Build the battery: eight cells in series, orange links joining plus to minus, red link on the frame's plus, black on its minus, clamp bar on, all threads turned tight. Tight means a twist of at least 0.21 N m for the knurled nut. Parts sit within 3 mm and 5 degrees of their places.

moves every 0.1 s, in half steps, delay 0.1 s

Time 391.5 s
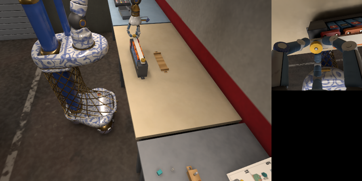C548 R503651528500600499452499412039t500472646i524510646m476516646e440537523

R502460488500480500500t500494500i506505500m494502500
R505452476500462500500t500489500i511507500m490505500
R511460464500440500500t500485500i514509500m486507500
R514474454499420502500t500486500i513508500m487507500
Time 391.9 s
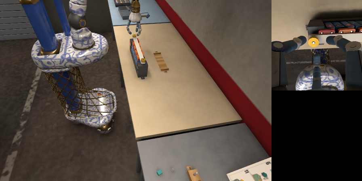C548 R503643525500600499466499406055t500463646i530517646m470518647e437534518

R514490448499410502500
R513500443499406502500t500496500
R513508443500406500500
R515512444500406500500
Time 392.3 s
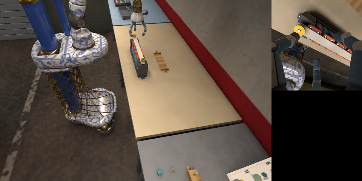C548 R506640514500600499531499405083t500450647i543524646m457524647e438533512

R513516443500408500500
R513518441500408500500
R513516441500408500500
R513516443500410500500
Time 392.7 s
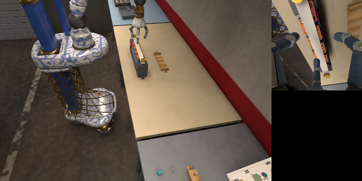C548 R509643501500600500586500449084t500450647i543525646m457525647e442534508

R511514451500420500500
R510512461498436499500
R508508473498456499500
R505504485500474500500
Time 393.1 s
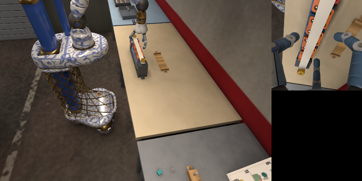C548 R511646490500600500600500506084t500450647i543525646m457525647e447536503

R502500492500488500500
R501500498
hold
hold
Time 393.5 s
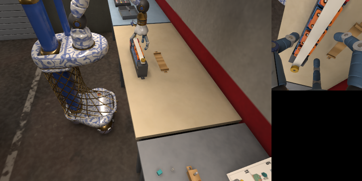C548 R512647488500600500598500519084t500450647i543525646m457525647e448536502

R501510496
R502524494
R501536496
R501540496
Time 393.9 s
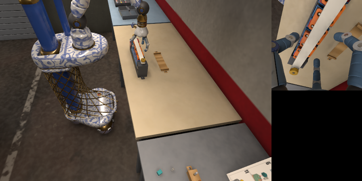C548 R512651487500600500598500518084t500450647i543525646m457525647e450537501

R501532498
R500524500
R504512501
R506502500
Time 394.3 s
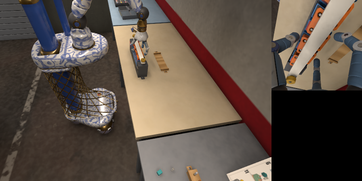C548 R513657487500600500598500518084t500450647i543525646m457525647e454540501

R506498500
R506500502
hold
hold
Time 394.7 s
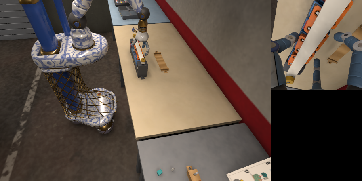C548 R514657487500600500598500518084t500449647i543525646m457525647e455540502

Rt500501500
hold
R500498500
R496494499
R494490498
R496476499
R498458499t500498500i503502500m497502500
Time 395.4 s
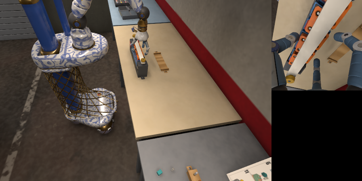C548 R513656487500600500598500518084t500450647i543525646m457525647e454540501

R502440501t500492500i507504500m492504500
R508426500t500487500i511507500m489507500
R519418506
R530412511
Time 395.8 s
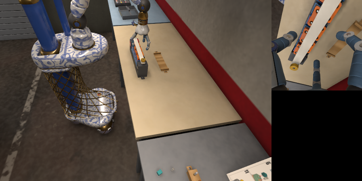C548 R514644487500600500598500518099t500442647i549529646m450529647e447536501

R537416515
R539422516
R535436515
R529452513
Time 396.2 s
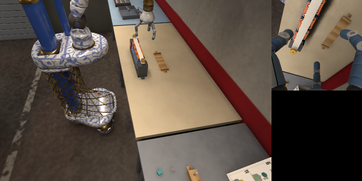C548 R521625490500600500598500518110t500437647i554532646m446532647e445535502

R518472510
R509486505
R504494501
hold
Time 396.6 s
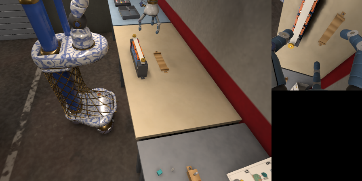C548 R526617492500600500598500519110t500437647i554532646m446532647e447536502

hold
hold
hold
hold
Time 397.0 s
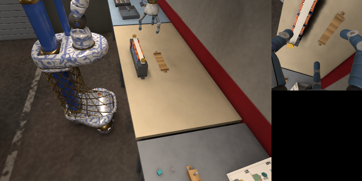C548 R526617492500600500598500519110t500437647i554532646m446532647e447536502

hold
hold
hold
hold
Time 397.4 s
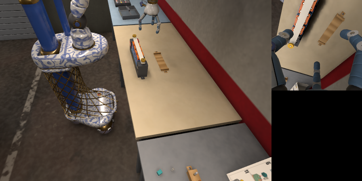C548 R526617492500600500598500519110t500437647i554532646m446532647e447536502

done
